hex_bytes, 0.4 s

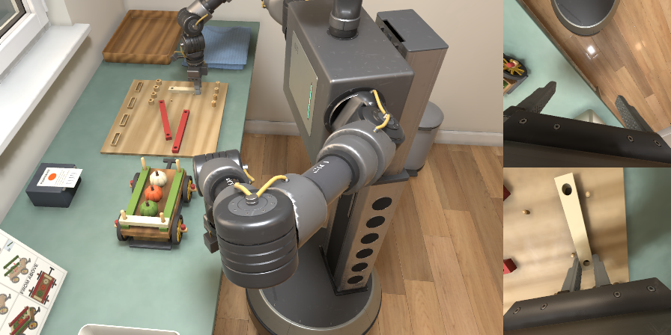R -217 975 1378, 0 100 0, 7 0 100, 21. L -58 821 506, 0 100 0, 56 0 -83, 110. Base. Camera 1761, 0 72 69, 100 0 0

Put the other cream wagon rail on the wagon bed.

7E96F36AA800800800FFC800800800800800800000800800800
